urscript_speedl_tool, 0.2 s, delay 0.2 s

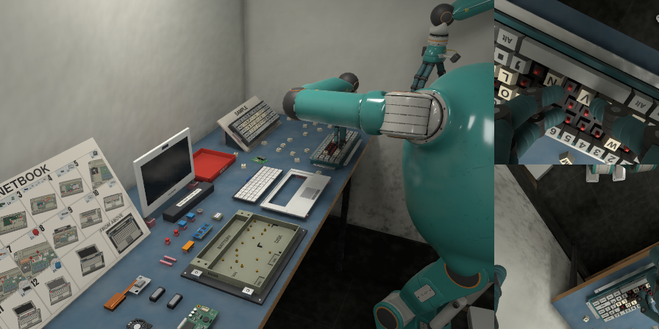R 606 448 1388, 0 100 0, -81 0 -58, 126, tips 0 -75 146, 12 74 147, -12 74 147. L 332 659 1428, 0 99 14, -8 14 -99, 22, tips 0 20 145, 12 -20 147, -12 -18 147. Base. Camera 710, -1 46 89, 100 2 0

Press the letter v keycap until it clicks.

speedl(in_tool([0.000, 0.000, 0.000, 0.00, 0.00, 0.00]), a=5) # right
rq_move(0) # right
set_thumb([0.000, 0.000, 0.000]) # right
set_index([0.000, 0.000, 0.000]) # right
set_middle([0.000, 0.000, 0.000]) # right
speedl(in_tool([-0.002, -0.001, 0.000, 0.01, 0.00, 0.00]), a=5) # left
rq_move(208) # left
set_thumb([0.000, 0.000, 0.000]) # left
set_index([0.000, 0.000, 0.000]) # left
set_middle([0.000, 0.000, 0.000]) # left
set_base([0.000, 0.000, 0.00])
